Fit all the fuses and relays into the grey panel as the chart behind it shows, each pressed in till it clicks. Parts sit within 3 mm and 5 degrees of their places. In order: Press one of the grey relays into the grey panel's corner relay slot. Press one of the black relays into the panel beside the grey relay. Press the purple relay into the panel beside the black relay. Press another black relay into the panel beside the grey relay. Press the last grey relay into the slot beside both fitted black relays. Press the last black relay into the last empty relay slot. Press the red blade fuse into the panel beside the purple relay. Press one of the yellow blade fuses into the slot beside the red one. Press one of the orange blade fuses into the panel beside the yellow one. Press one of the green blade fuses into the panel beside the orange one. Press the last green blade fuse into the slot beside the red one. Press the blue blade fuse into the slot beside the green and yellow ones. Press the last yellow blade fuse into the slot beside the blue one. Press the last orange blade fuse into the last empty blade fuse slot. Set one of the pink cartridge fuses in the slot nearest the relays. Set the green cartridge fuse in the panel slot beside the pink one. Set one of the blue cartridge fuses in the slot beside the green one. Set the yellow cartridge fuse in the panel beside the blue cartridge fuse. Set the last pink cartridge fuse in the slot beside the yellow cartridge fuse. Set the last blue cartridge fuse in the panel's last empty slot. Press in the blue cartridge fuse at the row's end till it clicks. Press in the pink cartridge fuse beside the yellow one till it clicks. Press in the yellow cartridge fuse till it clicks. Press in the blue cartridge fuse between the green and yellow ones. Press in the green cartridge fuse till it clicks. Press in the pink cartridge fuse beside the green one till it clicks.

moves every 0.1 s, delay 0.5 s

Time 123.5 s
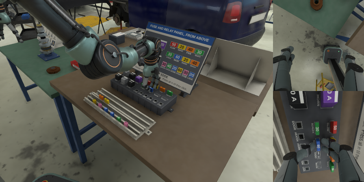C537 R522630431506600507569491572017t500482645i512517646m488516646e477558360 L321592499500600500595500470126t500575645i512426647m488426647e300559426

R466475489
R456481486
R451487485
R449494486
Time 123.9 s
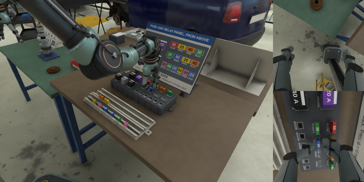C537 R521627430506600507569491572018t500482645i512517646m488517646e477558358 L321592499500600500595500470126t500575645i512426647m488426647e300559426

R449498486
R449501486
R451504486
R452510486
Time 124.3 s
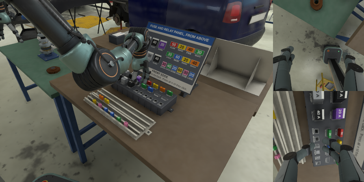C537 R504619426507599507569490572018t500482645i512517646m488517646e474561346 L321592499500600500595500470126t500575645i512426647m488426647e300559426

R454517486
R465522489
R478524493
R489520497
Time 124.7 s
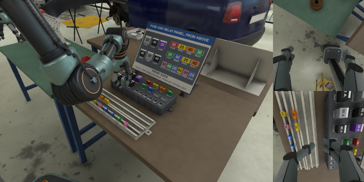C537 R483619421507600507569490572018t500482645i512517646m488517646e461567339 L321592499500600500595500470126t500575645i512426647m488426647e300559426

R497513499
R500506499
hold
hold
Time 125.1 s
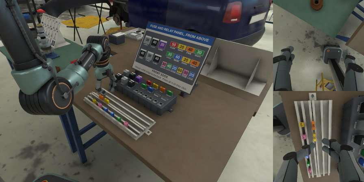C537 R467628416507600507569491572018t500482645i512517646m488517646e443571335 L321592499500600500595500470126t500575645i512426647m488426647e300559426

hold
R500503499501499500500
R501509499
R501513499500499500500
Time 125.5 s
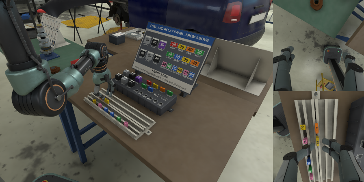C537 R466631416506600507569491572018t500482645i512517646m488517646e441572335 L321592499500600500595500470126t500575645i512426647m488426647e300559426

R500514499
R500510499
R500506499
hold
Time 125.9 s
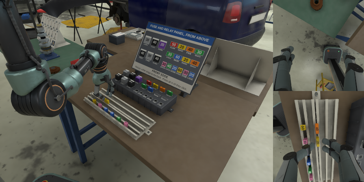C537 R466633416506600508568490572018t500482645i512517646m488517646e441572335 L321592499500600500595500470126t500575645i512426647m488426647e300559426

hold
hold
Rt500505500i500496500m500495500
hold
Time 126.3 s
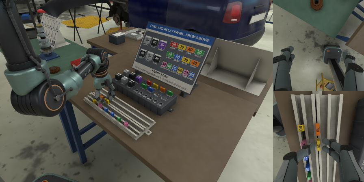C537 R467638416506600507568490573018t500482645i512517646m488517646e440572336 L321592499500600500595500470126t500575645i512426647m488426647e300559426

Rt500505500i500495500m500495500
Rt500505500i500495500m500495500
Rt500505500i500495500m500495500
Rt500499500i500495500m500495500
Rt500511495i500492496m500491496
Rt500523487i500483491m500483491
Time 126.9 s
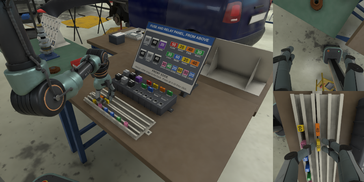C537 R467638416506600507568490573011t500486645i512514646m488513647e440572336 L321592499500600500595500470126t500575645i512426647m488426647e300559426

Rt500533479i500477487m500477487
Rt500531480i500478488
R500495499i500477488m500477487
R500486499
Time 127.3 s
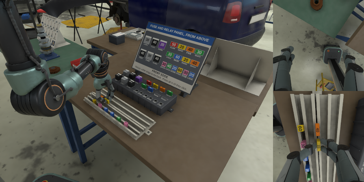C537 R467638416506600507568490573006t500487646i512511647m488510647e440572336 L321592499500600500595500470126t500575645i512426647m488426647e300559426

R504475500
R512464500
R524461502
R537469503
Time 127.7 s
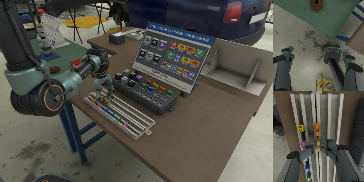C537 R467638416506600507568490573002t500490644i512510646m488509646e441572336 L321592499500600500595500470126t500575645i512426647m488426647e300559426

R546480504
R551487505
R552492505
R551496505
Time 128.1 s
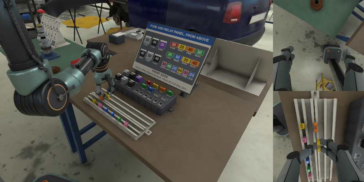C537 R470626416507599508568490573002t500490644i512510646m488509646e449570335 L321592499500600500595500470126t500575645i512426647m488426647e300559426

R551497505
R552498505
R551501505500501499500
R551504505
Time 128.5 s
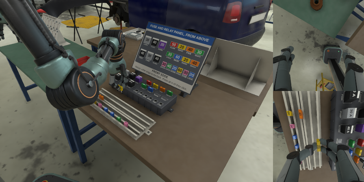C537 R489619419506600507568491573002t500490644i512510646m488509646e470562337 L321592499500600500595500470126t500575645i512426647m488426647e300559426

R544509505
R534514503
R520515501
R508511500
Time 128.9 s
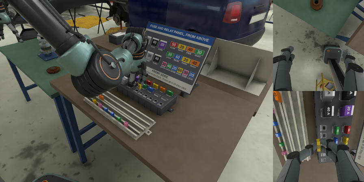C537 R511618421506600507568491573002t500490644i512510646m488509646e481555343 L321592499500600500595500470126t500575645i512426647m488426647e300559426

R501506500
R499502499
hold
hold
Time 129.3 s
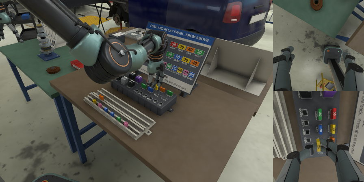C537 R529623422506600507569491572002t500490644i512510646m488509646e483553352 L321592499500600500595500470126t500575645i512426647m488426647e300559426

hold
R499501500
R499503500501501500500
R499504499
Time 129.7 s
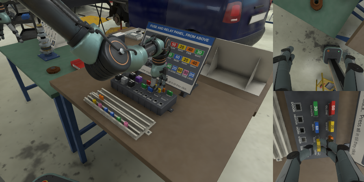C537 R530626423506600507568490572002t500490644i512510646m488509646e483554353 L321592499500600500595500470126t500575645i512426647m488426647e300559426

R499504498
R499504499
R499504500
R499504499
hold
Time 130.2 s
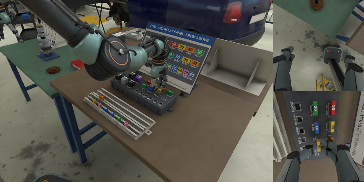C537 R530627423507599508569490572002t500490644i512510646m488509646e482554353 L321592499500600500595500470126t500575645i512426647m488426647e300559426

hold
R499506499t500529482m500475486
R499510498
R499510498
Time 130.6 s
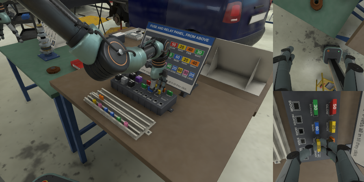C537 R530628423507599508569490572002t500490644i512510646m488510646e482554354 L321592499500600500595500470126t500575645i512426647m488426647e300559426

R499511498
R499511498
hold
R500504498
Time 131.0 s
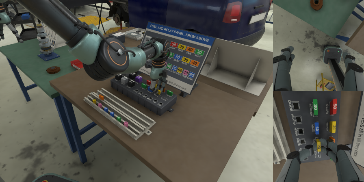C537 R530629423507599508569489572002t500490644i512510646m488510646e481555354 L321592499500600500595500470126t500575645i512426647m488426647e300559426

R500500499
R500498499
R500497499
hold
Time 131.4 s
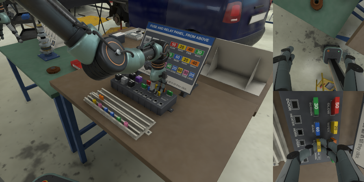C537 R530631423507599508569489572002t500490644i512510646m488510646e481555355 L321592499500600500595500470126t500575645i512426647m488426647e300559426

R499497499
hold
hold
Rt500515493i500488495m500487495
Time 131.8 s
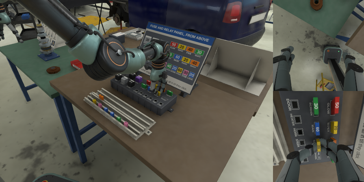C537 R530631423507599508569490572002t500490644i512510646m488510646e481555355 L321592499500600500595500470126t500575645i512426647m488426647e300559426

Rt500501500i500499500m500499500
Rt500499500i500501500m500501500
Rt500498499i500503499m500503499
Rt500497499i500503499m500503499
Rt500496500i500505500m500505500
Rt500495501
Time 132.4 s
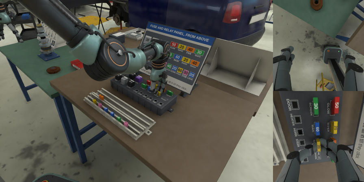C537 R530630423507599508569490572003t500490645i512510646m488510646e481555354 L321592499500600500595500470126t500575645i512426647m488426647e300559426

hold
hold
Rm500501500
R498494499i500501500
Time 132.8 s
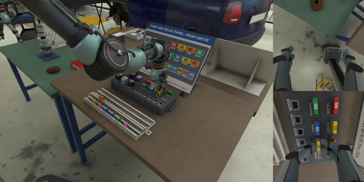C537 R530630423507599508569490572010t500486644i512513646m488513646e481555354 L321592499500600500595500470126t500575645i512426647m488426647e300559426

R495485499
R485478498
R470475498
R457478498
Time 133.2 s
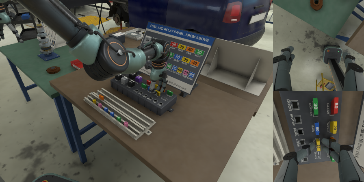C537 R530630423507599508569490572018t500482645i512516646m488517646e481555354 L321592499500600500595500470126t500575645i512426647m488426647e300559426

R450484499
R446491499
R445496499
R446498499
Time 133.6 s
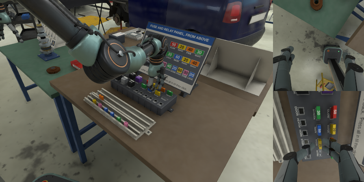C537 R524622423507599508569490572018t500482645i512517646m488517646e482555348 L321592499500600500595500470126t500575645i512426647m488426647e300559426

R447499499
R446501499
R446503499499499500500
R447507499
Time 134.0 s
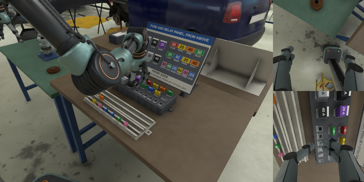C537 R502618423507599508569489572018t500482645i512517646m488517646e474560342 L321592499500600500595500470126t500575645i512426647m488426647e300559426

R448513500
R457519499
R469523499
R481523499
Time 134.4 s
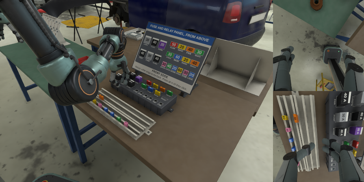C537 R479619423507599508569490572018t500482645i512517646m488517646e456569342 L321592499500600500595500470126t500575645i512426647m488426647e300559426

R492517499
R499508499
R500503498
hold
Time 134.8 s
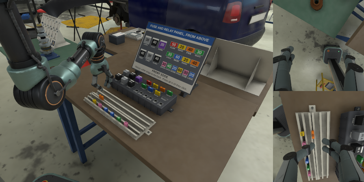C537 R461626424507599507568490572018t500482645i512517646m488517646e434573343 L321592499500600500595500470126t500575645i512426647m488426647e300559426

hold
hold
R500504499
R500509499
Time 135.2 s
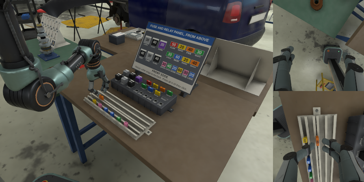C537 R459631424507600507568490572018t500482645i512517646m488517646e431573343 L321592499500600500595500470126t500575645i512426647m488426647e300559426

R500512500
R500513500
R500510499
R500506499
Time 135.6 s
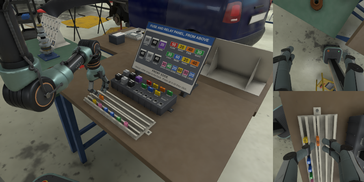C537 R459632423507599507568490572018t500482645i512517646m488517646e431573343 L321592499500600500595500470126t500575645i512426647m488426647e300559426

hold
hold
hold
Rt500505500i500496500m500496500
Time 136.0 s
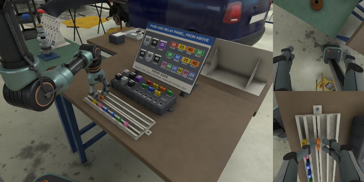C537 R459637424507600507568490572018t500482645i512517646m488517646e431573344 L321592499500600500595500470126t500575645i512426647m488426647e300559426

hold
Rt500505500m500496500
Rt500505500i500496500m500495500
Rt500505500i500496500
Rt500505500m500495500
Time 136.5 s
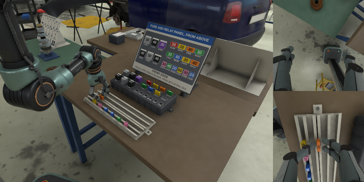C537 R458638424507600507568490572017t500483645i512517646m488516646e431573344 L321592499500600500595500470126t500575645i512426647m488426647e300559426

Rt500506498i500497499m500496499
Rt500518490i500487494m500486493
Rt500528482i500478489m500478488
Rt500530479i500476487m500475486
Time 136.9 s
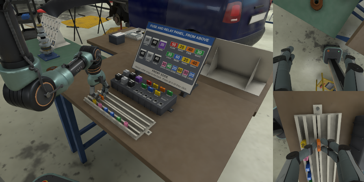C537 R458638424507599507568490572007t500488646i512512646m488512647e431573344 L321592499500600500595500470126t500575645i512426647m488426647e300559426

R501493499t500530481i500475488
R502482498t500529481i500475487
R508470498
R517459497
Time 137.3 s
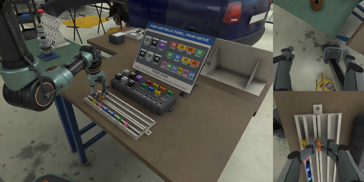C537 R458638424507600507568490572003t500491645i512511646m488511646e431573344 L321592499500600500595500470126t500575645i512426647m488426647e300559426

R528457496
R539462496
R547472495500500501500
R552480494
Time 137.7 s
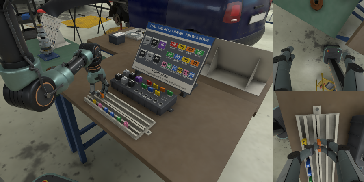C537 R460631423507599507568490572002t500492644i512511646m488511646e432573343 L321592499500600500595500470126t500575645i512426647m488426647e300559426

R555487494
R555492494
R555495494
R554498494
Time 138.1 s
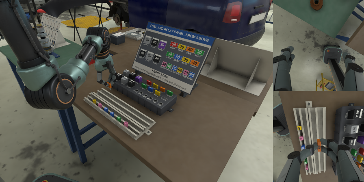C537 R475616422507599507568490572002t500492644i512511646m488511646e453570341 L321592499500600500595500470126t500575645i512426647m488426647e300559426

R555500493
R555502494
R556507494
R553512494
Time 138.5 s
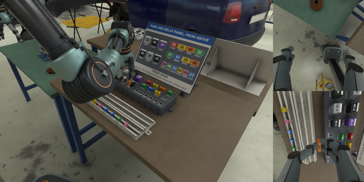C537 R498612419506600507568491572002t500492644i512511646m488511646e477558337 L321592499500600500595500470126t500575645i512426647m488426647e300559426

R545518495
R534524496
R520524497
R507517499
